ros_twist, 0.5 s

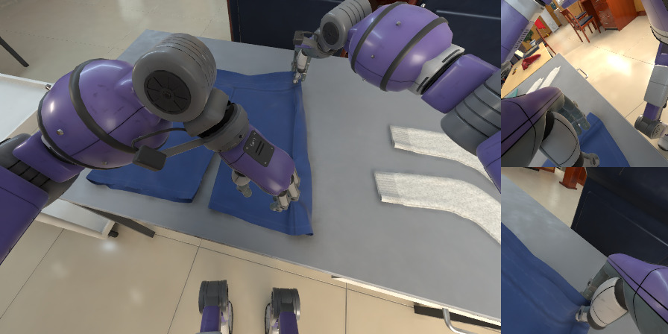R 714 -135 803, -1 14 -99, 100 7 0, 0, tips 13 38 124, 22 49 125, 3 48 126, -12 47 122. L 307 -19 864, 0 0 -100, 38 93 0, 36, tips 15 -21 124, 21 -73 125, 4 -72 125, -13 -73 122. Base. Head 0 60. Camera 180 0 1190, 50 0 -87, 0 -100 0

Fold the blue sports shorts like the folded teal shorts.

right_twist: {linear: {x: 0.010, y: 0.008, z: 0.000}, angular: {x: 0.00, y: 0.00, z: -0.09}}
right_gripper: {position: 0.000}
right_thumb: {thumb_x: 0.000, thumb_y: 0.000, thumb_z: 0.000}
right_index: {index_x: 0.000, index_y: 0.000, index_z: 0.000}
right_middle: {middle_x: 0.000, middle_y: 0.000, middle_z: 0.000}
right_ring: {ring_x: 0.000, ring_y: 0.000, ring_z: 0.000}
left_twist: {linear: {x: 0.000, y: 0.000, z: 0.000}, angular: {x: 0.00, y: 0.00, z: 0.00}}
left_gripper: {position: 0.036}
left_thumb: {thumb_x: 0.000, thumb_y: 0.000, thumb_z: 0.000}
left_index: {index_x: 0.000, index_y: 0.000, index_z: 0.000}
left_middle: {middle_x: 0.000, middle_y: 0.000, middle_z: 0.000}
left_ring: {ring_x: 0.000, ring_y: 0.000, ring_z: 0.000}
cmd_vel: {linear: {x: -0.020, y: -0.067}, angular: {z: 0.084}}
head: {pan: 0.00, tilt: 0.00}
